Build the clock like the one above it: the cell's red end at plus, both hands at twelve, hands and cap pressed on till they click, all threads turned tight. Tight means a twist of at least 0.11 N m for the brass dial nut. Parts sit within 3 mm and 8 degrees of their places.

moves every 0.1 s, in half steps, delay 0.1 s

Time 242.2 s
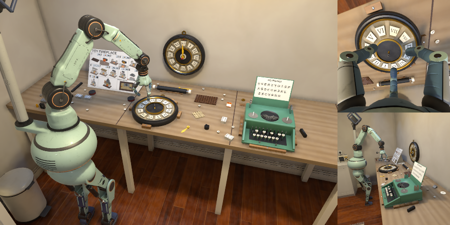C537 R458726600500600500452500588064t500454647i532518639m468518639e405604565

Rt500504499i496498498m504498498 B497500500
Rt500499501i500500499m500500499
Rt500502498
Rt500506497i496498499m504498499 B500499500
Rt500502497i501501500m499501501 B500497500
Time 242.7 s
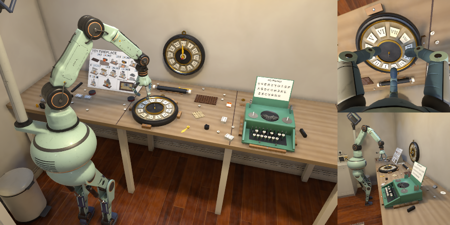C537 R458726599500600500452500588056t500462641i531518637m470518637e405604564

Rt500500498 B500495500
Rt500499498 B500494500
Rt500500498 B500493500
Rm499500500 B500492500
B500490500
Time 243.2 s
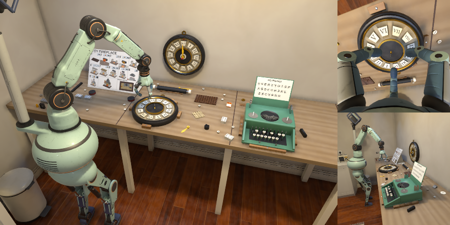C537 R461726598500600500452500588055t500464637i531518637m469518637e408604563

B500489500
B500488500
B500486500
B500485500
B499484500
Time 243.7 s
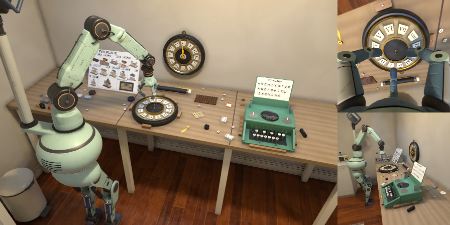C537 R468726596500600500452500588056t500464637i531518637m469518637e415604561

B499483500
B500482500
B500481500
B500479500
B500478500
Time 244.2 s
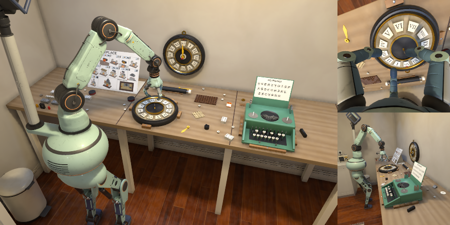C537 R476726594500600500452500588056t500464637i531518637m469518637e423604559

B500477500
B500476500
B499475500
B499474500
B500473500
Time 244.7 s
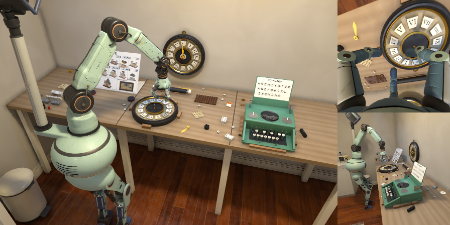C537 R490726589500600500452500588056t500464637i531518637m469518637e437604554

B500472500
B500471500
B500470500
B499469499
B499468499
